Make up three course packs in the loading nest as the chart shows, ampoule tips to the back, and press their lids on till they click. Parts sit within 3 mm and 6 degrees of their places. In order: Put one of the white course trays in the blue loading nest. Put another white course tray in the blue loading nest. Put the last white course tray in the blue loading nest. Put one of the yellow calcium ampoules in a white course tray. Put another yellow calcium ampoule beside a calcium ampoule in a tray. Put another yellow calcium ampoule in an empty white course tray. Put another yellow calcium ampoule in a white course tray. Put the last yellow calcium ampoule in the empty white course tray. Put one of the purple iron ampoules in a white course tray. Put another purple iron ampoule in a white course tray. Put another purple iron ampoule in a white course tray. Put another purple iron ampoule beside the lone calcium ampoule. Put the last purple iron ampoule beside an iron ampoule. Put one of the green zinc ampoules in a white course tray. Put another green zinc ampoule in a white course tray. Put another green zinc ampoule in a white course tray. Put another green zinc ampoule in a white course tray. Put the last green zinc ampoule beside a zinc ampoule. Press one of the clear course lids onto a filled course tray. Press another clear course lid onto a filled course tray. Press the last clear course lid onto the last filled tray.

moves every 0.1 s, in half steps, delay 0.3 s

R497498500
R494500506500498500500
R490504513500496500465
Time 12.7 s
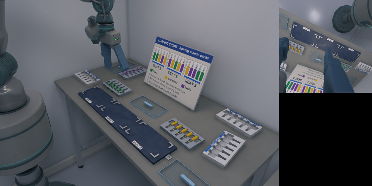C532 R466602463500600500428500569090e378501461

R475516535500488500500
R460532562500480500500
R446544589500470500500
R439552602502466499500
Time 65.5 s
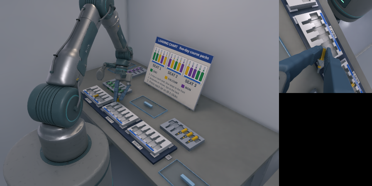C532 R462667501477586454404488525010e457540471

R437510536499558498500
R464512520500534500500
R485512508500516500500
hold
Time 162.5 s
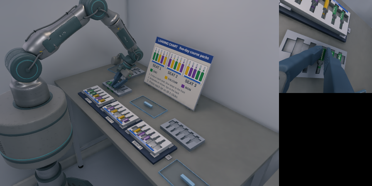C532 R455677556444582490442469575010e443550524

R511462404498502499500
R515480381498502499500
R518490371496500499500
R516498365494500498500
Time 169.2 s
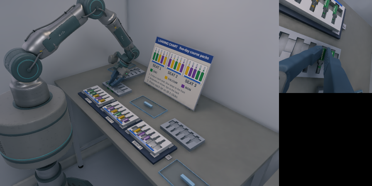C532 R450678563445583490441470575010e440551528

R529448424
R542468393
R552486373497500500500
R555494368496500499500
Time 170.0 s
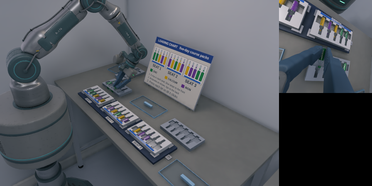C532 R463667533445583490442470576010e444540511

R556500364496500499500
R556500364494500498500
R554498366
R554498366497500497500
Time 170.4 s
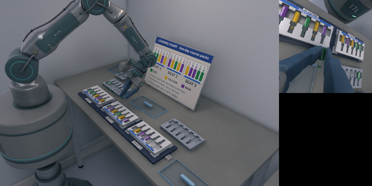C532 R474667506445583490442471576010e451539496

R554498366497500497500
R553498365
R554498366
R553498365494500498500
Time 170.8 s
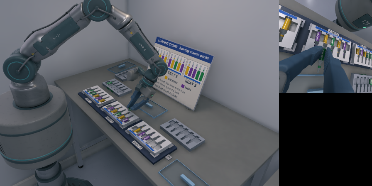C532 R485667478446583490443472577010e456542480

R554498366
R552500372
R543506391
R532512418497500498500
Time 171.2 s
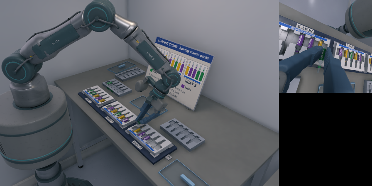C532 R497667451446584489443474578010e460547465

R518512455
R505510484
R498504499
hold
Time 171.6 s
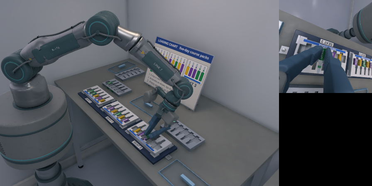C532 R505669430447584488443475578010e464557452

hold
R500508500500498500500
R500518500
R499522502
R499518502
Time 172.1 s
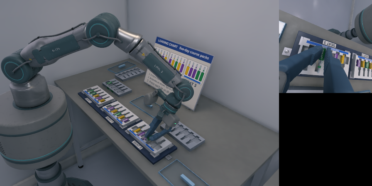C532 R506670430447584487443476578010e464558452

R497514500
R497508500500500500510
R497502500500500500503
hold
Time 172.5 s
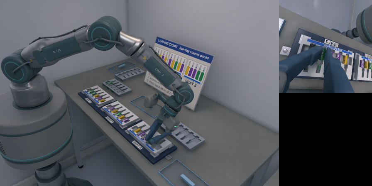C532 R506675430447584487442476578010e466561452

hold
hold
hold
hold
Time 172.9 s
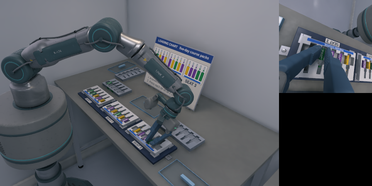C532 R506676430447584487442476578013e466562452

hold
R496496499
R494496501
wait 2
R497496500
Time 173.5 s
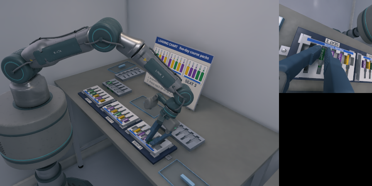C532 R506676430447584487442476578013e466562452

hold
R497494500
R497490500
R496480502
R492466509
R487456523
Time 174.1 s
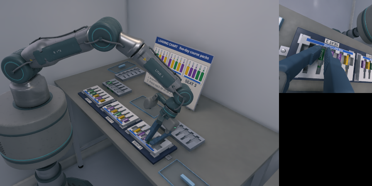C532 R506675431447584487442476578013e466561453

R474462554
R459478588
R448490615502498501500
R443496624
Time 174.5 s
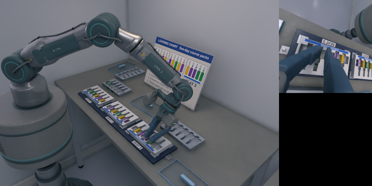C532 R504669434447584487442476578013e463554456

R442498628504500501500
R441498630
R441496630
R440496632503500503500
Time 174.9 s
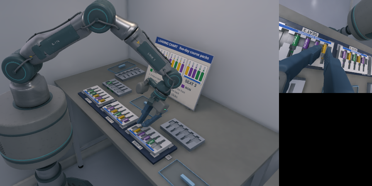C532 R494667457447584486441476577013e459545469

R440498632
R440500630
R440498630504500501500
R442496631
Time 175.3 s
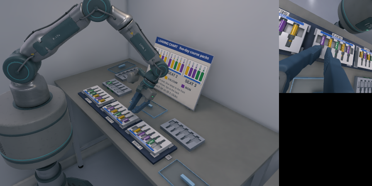C532 R484667480447584487441475577013e456541480

R441496631
R441498631503502503500
R441498631
R441498631504500501500
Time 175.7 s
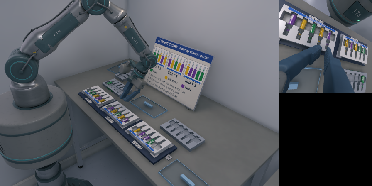C532 R471667509446583487441473576013e449538499

R440498633504500501500
R439498632
R441500629503500503500
R445504625
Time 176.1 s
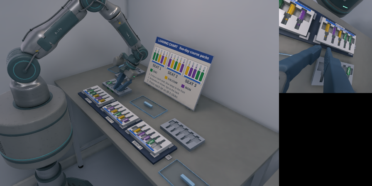C532 R460667536446583488441472576013e442539514

R453518603504500501500
R464528578
R481528542
R493520517
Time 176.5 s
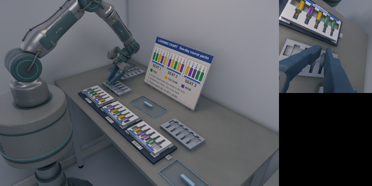C532 R448668561445583488441472575013e435544527

R500510503
hold
hold
hold
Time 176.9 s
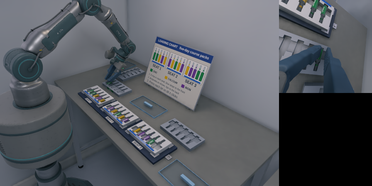C532 R445673569445583489441471575013e435548531

hold
hold
R500498497
R501500496
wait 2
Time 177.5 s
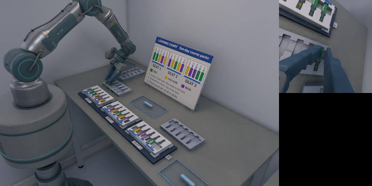C532 R445673569445583489441470575013e435548531

hold
R497504500
R497514500
R497518500
R498518499
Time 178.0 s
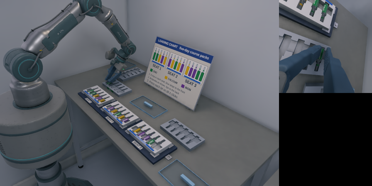C532 R445674569445583489441470575013e436548531

R498512499500502500500
R498506499500502500495
hold
hold
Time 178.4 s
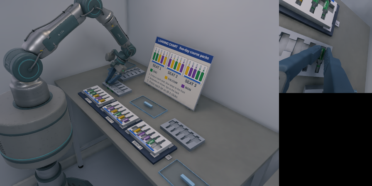C532 R445678569445583489441470575013e437551532

R498500499500500500496
hold
hold
R498498499
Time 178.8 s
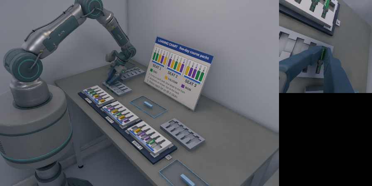C532 R445678569445583490442470576010e437552532

R498490499
R498478496
R506458481
R515442461
R533448425498500499500
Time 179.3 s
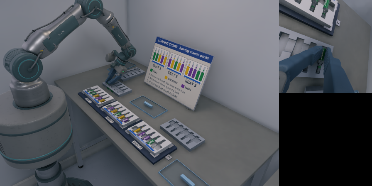C532 R445678569444582490442470576010e437551532

R546468394497500497500
R555486374494500498500
R559494369494500498500
R558498366493500496500
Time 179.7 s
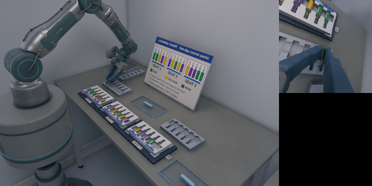C532 R448669562445583490442471576010e436543526

R559500364494500495500
R558500364494498495500
R559500365494498495500
R561498366493500496500
